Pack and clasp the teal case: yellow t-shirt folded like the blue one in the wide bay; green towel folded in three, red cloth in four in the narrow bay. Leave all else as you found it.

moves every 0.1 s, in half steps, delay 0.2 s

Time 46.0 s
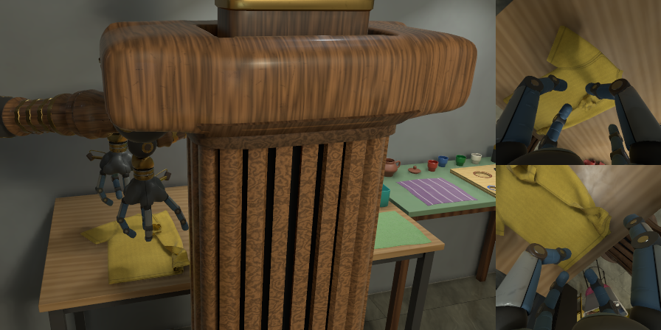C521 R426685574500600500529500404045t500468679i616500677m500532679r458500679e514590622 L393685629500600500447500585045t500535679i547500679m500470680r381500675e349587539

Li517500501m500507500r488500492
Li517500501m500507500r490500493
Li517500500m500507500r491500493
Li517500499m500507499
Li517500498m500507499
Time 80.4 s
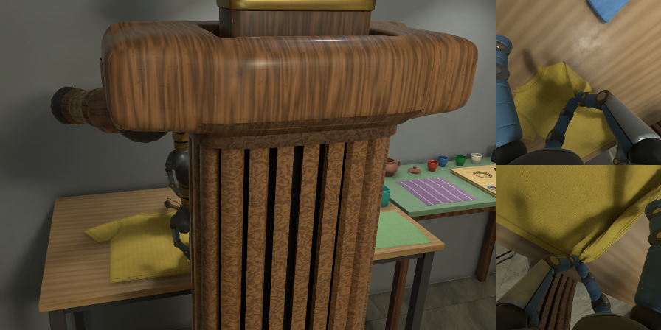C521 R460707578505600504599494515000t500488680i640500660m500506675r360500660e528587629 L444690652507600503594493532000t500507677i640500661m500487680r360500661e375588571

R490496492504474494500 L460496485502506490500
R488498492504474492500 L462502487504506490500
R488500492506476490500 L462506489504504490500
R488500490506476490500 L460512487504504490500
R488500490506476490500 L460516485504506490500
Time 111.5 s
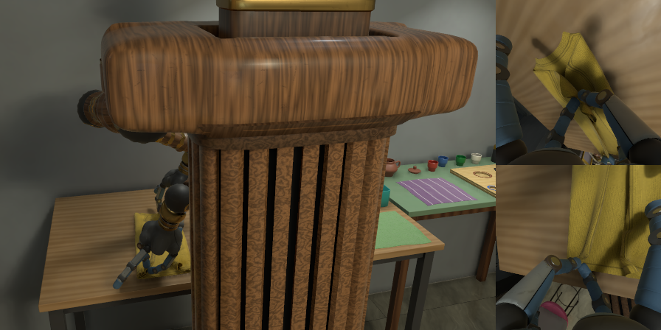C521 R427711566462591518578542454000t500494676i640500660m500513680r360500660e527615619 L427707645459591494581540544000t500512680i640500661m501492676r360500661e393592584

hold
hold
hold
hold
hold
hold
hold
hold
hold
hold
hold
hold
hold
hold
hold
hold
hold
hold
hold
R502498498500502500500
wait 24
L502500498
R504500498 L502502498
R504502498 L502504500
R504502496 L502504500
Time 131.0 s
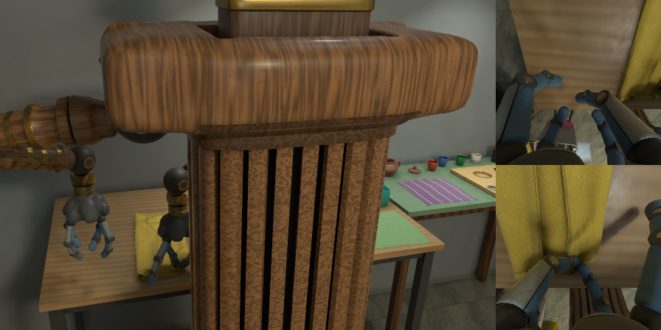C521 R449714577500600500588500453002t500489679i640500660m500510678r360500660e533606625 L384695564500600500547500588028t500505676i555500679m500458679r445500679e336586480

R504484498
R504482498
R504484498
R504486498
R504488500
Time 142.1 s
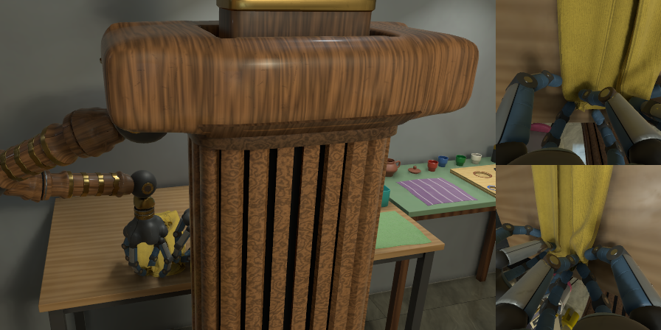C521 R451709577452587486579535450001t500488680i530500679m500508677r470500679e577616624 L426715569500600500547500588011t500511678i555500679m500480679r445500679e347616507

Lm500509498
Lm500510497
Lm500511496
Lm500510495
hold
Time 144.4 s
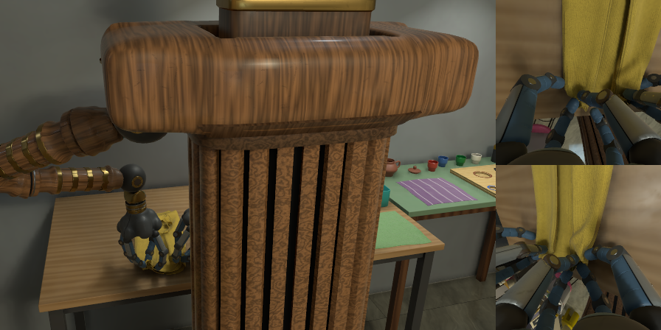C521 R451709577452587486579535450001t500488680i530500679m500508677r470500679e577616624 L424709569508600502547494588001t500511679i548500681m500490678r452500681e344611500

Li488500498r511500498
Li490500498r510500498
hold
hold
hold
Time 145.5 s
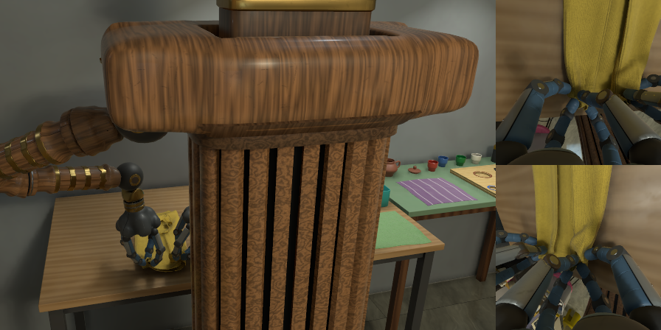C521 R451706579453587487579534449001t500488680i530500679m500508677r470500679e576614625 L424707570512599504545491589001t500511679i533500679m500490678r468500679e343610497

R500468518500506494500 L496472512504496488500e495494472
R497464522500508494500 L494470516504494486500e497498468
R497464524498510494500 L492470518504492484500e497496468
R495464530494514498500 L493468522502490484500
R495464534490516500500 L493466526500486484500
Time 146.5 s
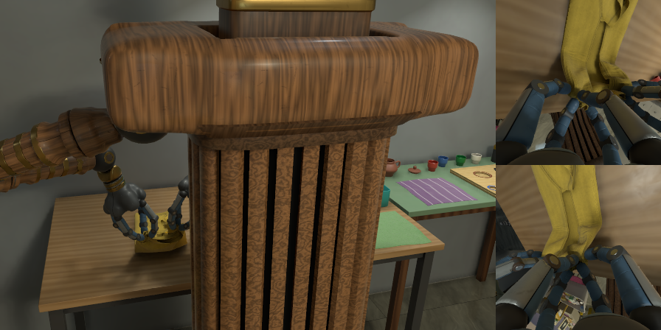C521 R448688595456589487566522428001t500488680i530500679m500508677r470500679e578604629 L419690583537592511521480596001t500511679i533500679m500490678r468500679e342607486

R493484540488518498500 L493480540494482488500
R493486542488520498500 L491482540492480490500
R493488542488520498500 L491484540490480494500
R493488540488518498500 L493486542488480496500
R493488540488518498500 L493488544486480496500
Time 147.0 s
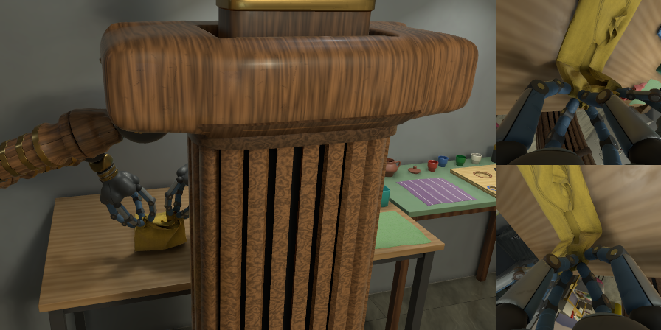C521 R445684607455588484552511415001t500488680i530500679m501508677r470500679e578602629 L416685595544589512502485599001t500511679i533500679m501490678r468500679e342609492

R491490540488518496500 L493488544488482496500e507504548
R491492540488518496500 L493488544488482496500e507504544
R493494540488518498500 L491490542488480496500e507500546
R495494540488518498500 L491492544488480498500e507498546
R495498540488518496500 L493494544488480498500
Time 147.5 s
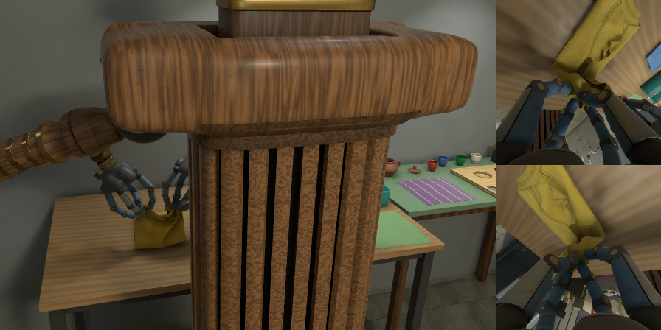C521 R442682619456588481536498407001t500488680i530500679m501508677r470500679e576603629 L413682607547588509483499599001t500511679i533500679m501490678r468500679e343608503

R493500542488518494500 L493496544488482498500
R491506542488516494500 L491502544486482498500
R491508542488516494500 L491506544486482500500
R493512542488518494500 L493508544486482500500
R493514540488518494500 L493512544486482500500
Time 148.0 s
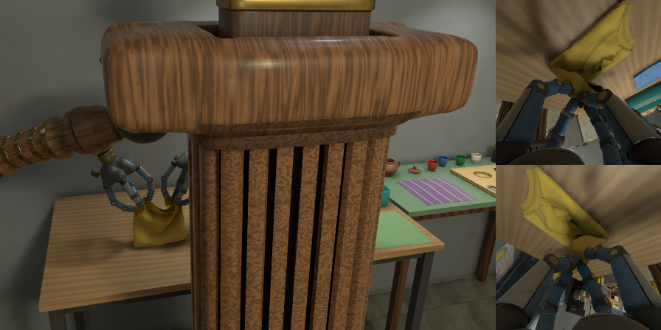C521 R439683631458588477520485403001t500488680i530500679m501508677r470500679e571603629 L410683620548588506466513593001t500511679i532500679m501490678r468500679e345607516

R495518540488518494500 L493516544486482500500
R493518540488516494500 L493518542486482502500
R493518538488516494500 L493520540486482500500
R493518536490518492500 L493520540486482500500
R493518532490518490500 L493518538486482504500
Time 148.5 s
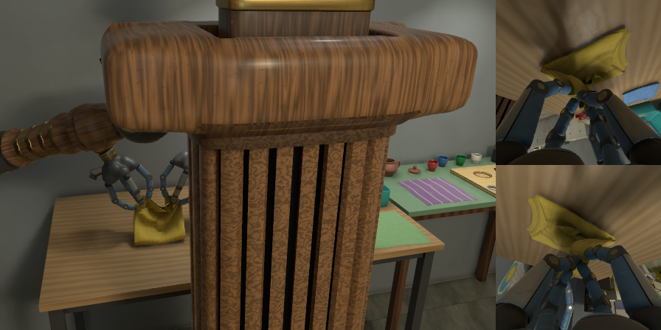C521 R436688642460587473503472404001t500488680i530500679m501508677r470500679e563606629 L407688632548587501451526583001t500511679i532500679m501491678r468500679e350607530

R493516530492516488500 L495518534486482506500
R495518530492516488500 L495520532486482508500
R493520528492516488500 L495520532486484508500
R493522526494516488500 L497520530486484508500
R495522526494514488500 L497522528486484508500
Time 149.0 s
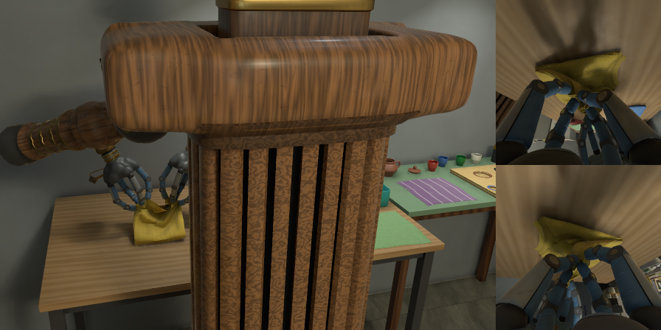C521 R434694651465589471484464408001t500488680i530500679m501508677r470500679e551606628 L405694642546589496437536569001t500511679i532500679m501491678r468500679e357606544

R495520524494514488500 L497522524488486508500
R495518520494512488500 L497520522490486508500
R496518516496510490500 L497518520490488508500
R498518514498510490500 L500516518492490508500
R500516512498508490500 L502516514494492508500
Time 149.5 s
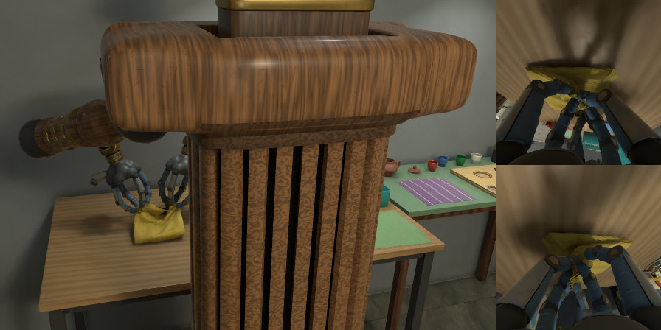C521 R432701657472591469469461413001t500488680i530500679m501508677r470500679e538606626 L403700649541590490426540555001t500511679i532500679m501491678r468500679e365606555

R500512510498506492500 L502514510494494508500
R498510506498506494500 L502510508496496506500
R500508504500504496500 L502508506496496506500
R502504502
R504498500500500498500
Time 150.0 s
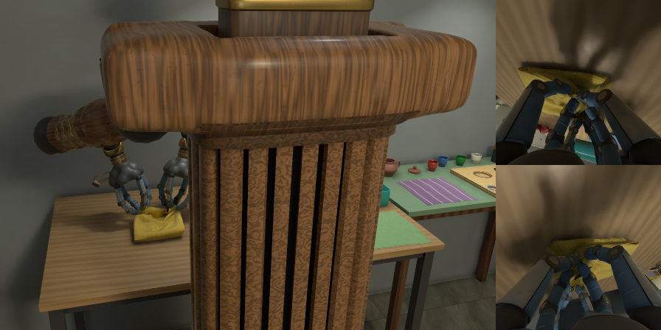C521 R431705660476592469461461416001t500488680i530500679m501508677r470500679e529606623 L403705652537592487421539548001t500511679i532500679m501491678r468500679e371606562

hold
R502496496 L502498498
hold
hold
hold
hold
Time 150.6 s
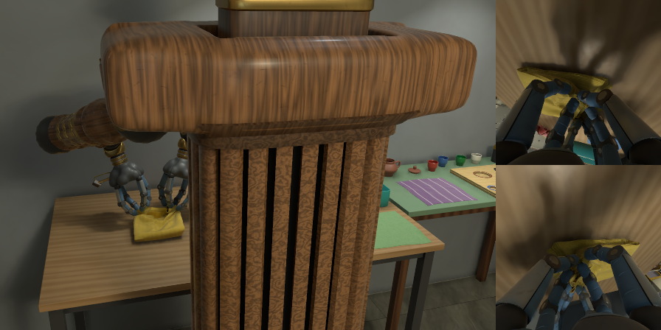C521 R431705661477592469461462416001t500488680i530500679m501508677r470500679e527606623 L403705652536592487421538548001t500511679i532500679m501491678r468500679e371606562

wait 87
R504500500 L502500502
R502504504 L502504506
R500506506 L500506508
R500508506 L498508508
R500508506 L500508508
R500508508 L502508508
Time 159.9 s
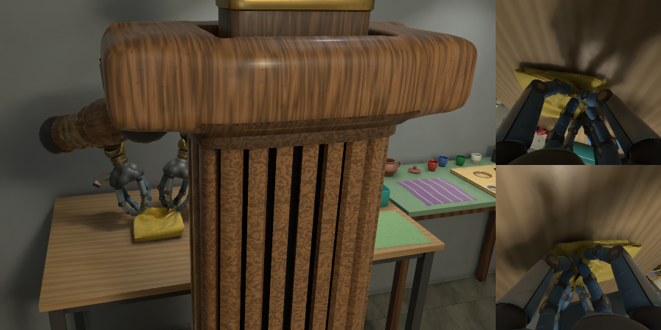C521 R431706662477592468461462416001t500488680i530500679m501508677r470500679e523607621 L402706654537592487421538548001t500511679i532500679m501491678r468500679e374606564

R502506506 L500506508
R502504504 L502506506
R502500500
R504498496 L502498498
hold
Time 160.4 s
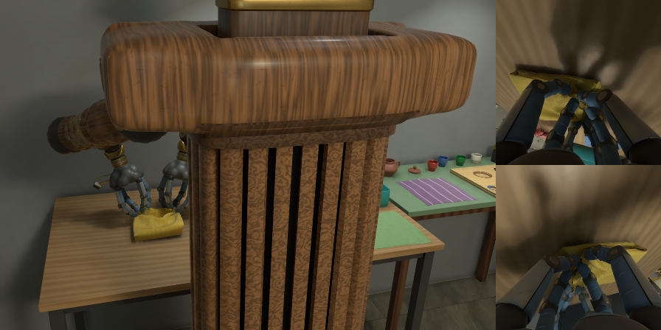C521 R430709665477592468461462417001t500488680i530500679m501508677r470500679e517608618 L402709656537592486421538548001t500511679i532500679m501491678r468500679e377607567

hold
hold
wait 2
R504494494
hold
hold
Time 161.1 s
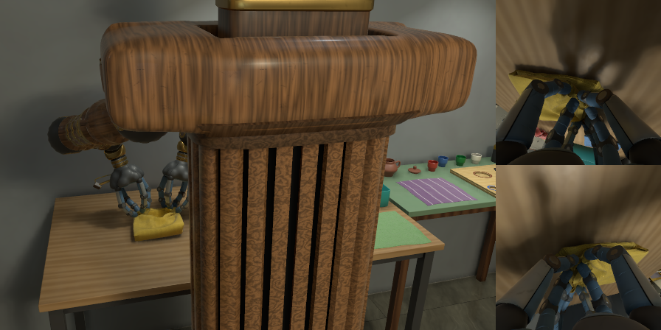C521 R430709665477592469461462416001t500488680i530500679m501508677r470500679e518608618 L402709656536592487421538548001t500511679i532500679m501491678r468500679e377607567

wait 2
Lt500499499i503500500m499502500r497500500
Lt500509500i507500499m499500501r492500499
Lt500509500i508500499
Lt500509499i509500500r490500500
Lt500511499i510500501r491500501
Lt500510500
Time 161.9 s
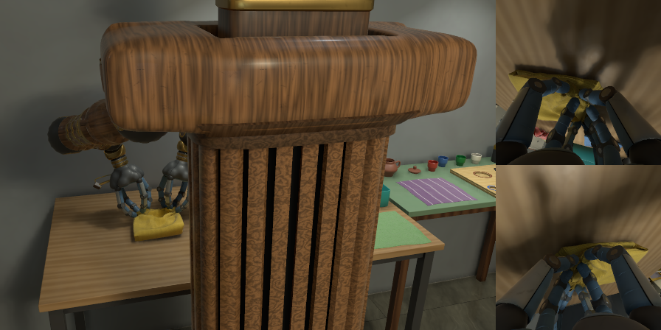C521 R430709665477592469461462416001t500488680i530500679m501508677r470500679e518608618 L402709656536592487421538548009t500519679i539500678m500491679r461500678e377607567

hold
hold
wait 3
Rt500491500i507500499m499501502r493500499
hold
Rt500491500i507500499m499502502r493500499
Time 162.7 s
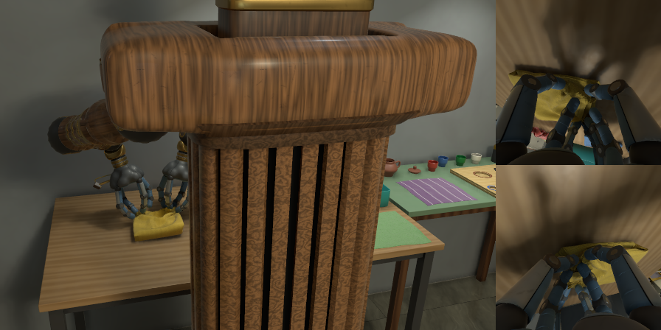C521 R430709665477592469461462416001t500487680i530500679m501508677r470500679e518608618 L402709656536592487421538548020t500530679i547500679m500491679r453500679e377607567

Rt500490499i510500500r491500500
Rt500491499i511500501r490500501
Rr491500501
hold
hold
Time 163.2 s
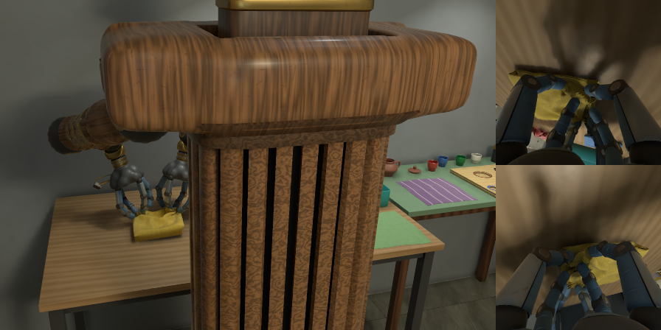C521 R430709665477592469461462416019t500471679i545500679m500510679r455500679e518608618 L402709656536592487421538548020t500530679i547500679m500491679r453500679e377607567

hold
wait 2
R508496504502500500500 L496496504
R512494514504500498500 L486496510502500504500
R516494518508500494500 L480496513502500506500
R518492518510500492500 L476494513504500508500
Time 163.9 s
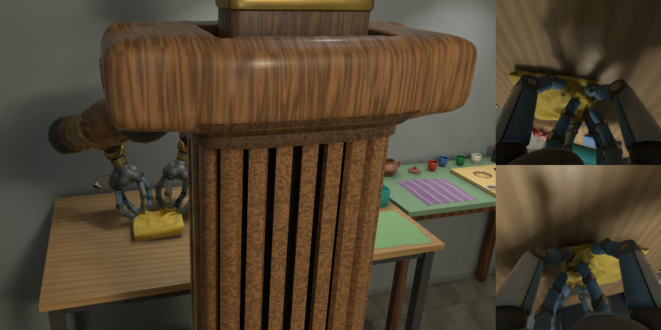C521 R431709667478593470460463416020t500470679i547500679m500510679r453500679e516607618 L400709658535593487421537548020t500530679i547500679m500491679r453500679e378607568

R524486513512498492500 L474486503506504510500
R528476503512496492500 L470478491508508512500
R532462493514494492500 L470466485508510514500
R532450485514492492500 L470458485510512514500
R528446483512492492500 L470454485510514514500
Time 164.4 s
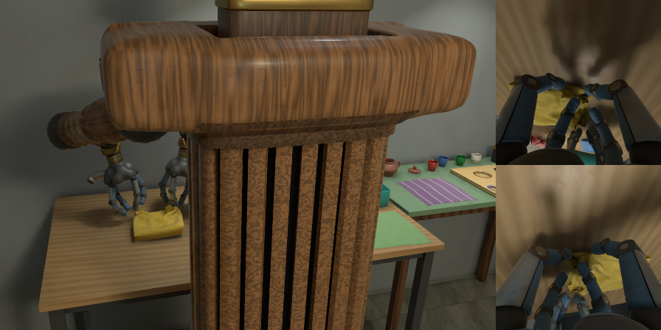C521 R436706671485597479460474412020t500470679i547500679m500510679r453500679e527602624 L392706659527596490420528553020t500530679i547500679m500491679r453500679e373602565

R525450479512492492500 L472458481508514512500
R521460475510490494500 L472460481506512508500
R517470472506488496500 L470464481504514506500
R515476470502488496500 L473466477502514506500
R517476468502486498500 L477466471502514504500
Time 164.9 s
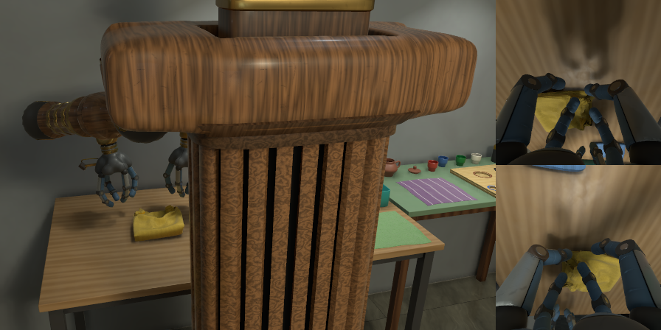C521 R442693666492599490467488406020t500470679i547500679m500510679r453500679e540591631 L383695654515599495425515564020t500530679i547500679m500491679r453500679e362593557

R517476464504486498500 L477466465504514504500
R517478460504486498500 L477468461504514504500e475490471
R517480456502486498500 L479468459502514504500
R517480454502488498500 L479470455502514504500
R519482453502488498500 L481468453502514506500
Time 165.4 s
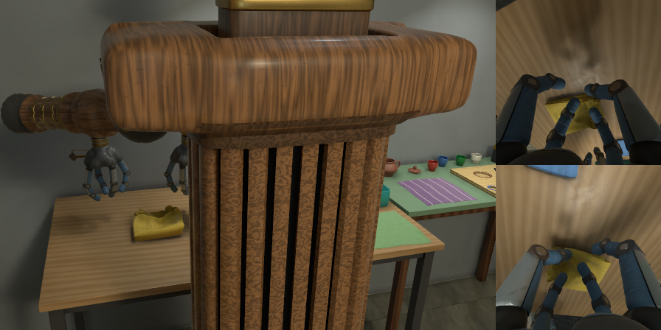C521 R447688657495600494479493403020t500470679i547500679m500510679r453500679e547585633 L376686646510599496434509574020t500530679i547500679m500491679r453500679e353587547

R519484449504486498500 L483468450502514506500
R519486447504486496500 L483470446502514504500
R520488443502486496500 L484472442502514504500
R518490442502488498500 L486474442502514504500
R519492445502488498500 L488476444502512504500
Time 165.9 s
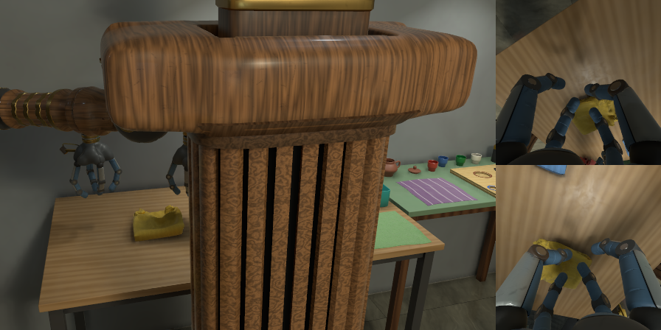C521 R452683641498600497493497400020t500470679i547500679m500510679r453500679e552580634 L369678630504600498445503584020t500530679i547500679m500491679r453500679e345579533

R517494448502490498500 L489478450502510504500
R515496456502490498500 L493482456500510502500
R513498464 L495486466500508502500
R509498474500496500500 L497490474
R504498486500496500500 L500494486500502500500
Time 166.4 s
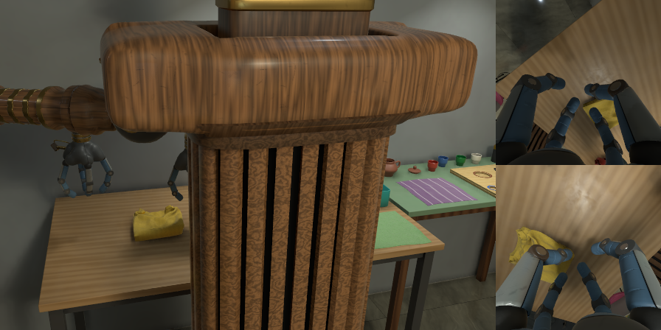C521 R456682629500600500502500400020t500470679i547500679m500510679r453500679e555577635 L366673618500600500454500589020t500530679i547500679m500491679r453500679e339574520

hold
hold
hold
hold
hold
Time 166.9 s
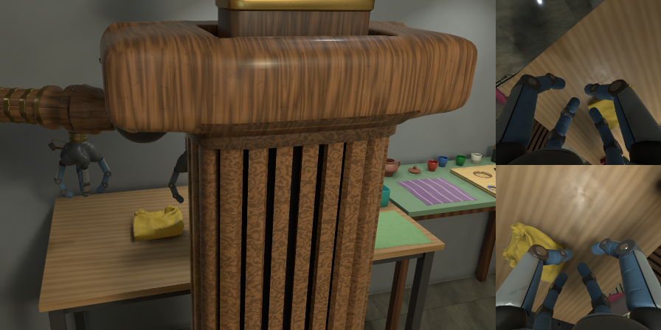C521 R456682627500600500503500400020t500470679i547500679m500510679r453500679e555577635 L366672616500600500455500589020t500530679i547500679m500491679r453500679e339573519

R502500498
R502500500
L502498498
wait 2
Rt500510501i514500502m500507501r486500502
Ri517500503r483500503
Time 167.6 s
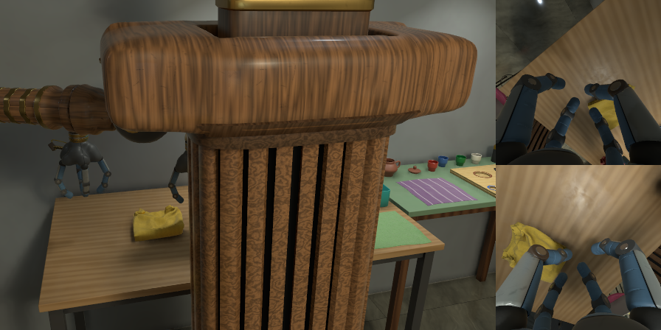C521 R456682627500600500503500400020t500470679i547500679m500510679r453500679e555577635 L366672616500600500455500589020t500530679i547500679m500491679r453500679e339573518

Rt500510501i517500502m500507501r483500502
Rt500510499i517500501m500507501r483500501
Rt500508499i517500500m500507501r483500500
Ri517500500m500507500r483500500
Ri517500499m500507500r483500499
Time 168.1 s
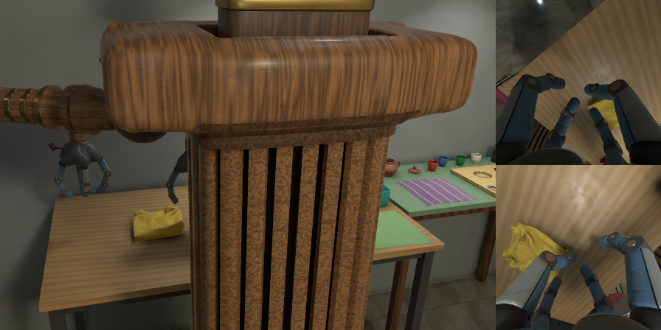C521 R456682627500600500503500400014t500486679i572500682m500520680r428500682e555577635 L366672616500600500455500589020t500530679i547500679m500491679r453500679e339573518

Ri517500498m500507500r483500498
Ri517500497m500507500r483500497
Ri517500496m500507500r483500496
Ri517500495m500507499r483500495
Ri517500495m500507499r483500494
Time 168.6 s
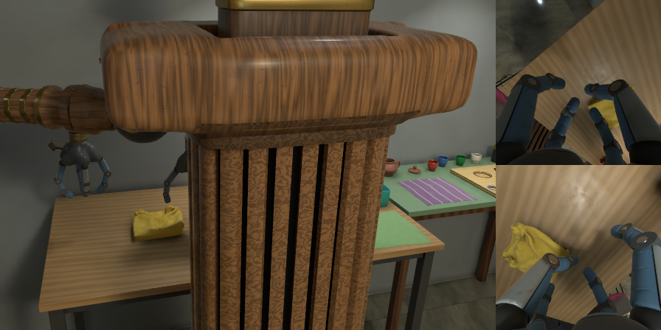C521 R456682627500600500503500400022t500488679i597500679m500530680r402500679e555577635 L366672616500600500455500589020t500530679i547500679m500491679r453500679e339573518

R500500498i517500494m500507499r483500494
R494500496502500500500i516500493m500508499r484500493 L498494494
R486500494502498500500i516500492m500509500r484500492 L494490488500502500500
R476500491502494500500i515500492m500510500r484500491 L490486482500504500500
R468502489504494500500i512500494r488500493 L489484478500504500500
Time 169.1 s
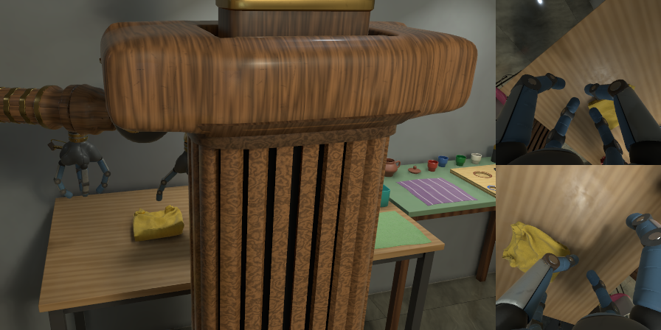C521 R454683627500600501505501400035t500488679i625500669m500542678r374500669e553577635 L365671614500600500456500590020t500530679i547500679m500491679r453500679e339573517

R462506487506494500500i509500495r491500495 L487482474500504500500
R460510487506492502500i507500496r494500497 L483480472500506500500
R462512489504492502500i506500496r495500497 L483478472500506500500
R464514489504492502500r497500498 L485478470500506500500
R466516489506492502500r498500499 L483480470
